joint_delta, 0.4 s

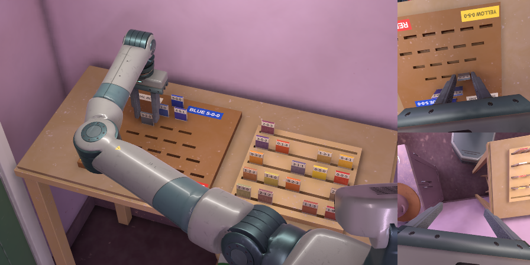R joints 103 11 -85 70 -81 102 -120, 681 -21 241, 0 0 -100, 0 100 0, 128. L joints -13 87 19 72 84 -95 -2, 406 814 71, -1 2 -100, -29 96 2, 46. Torso joints 633. Base. Camera -500 -86 1316, 54 43 -72, 59 -81 -3

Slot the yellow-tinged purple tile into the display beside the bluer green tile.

L531488548596480415584500 B500500500
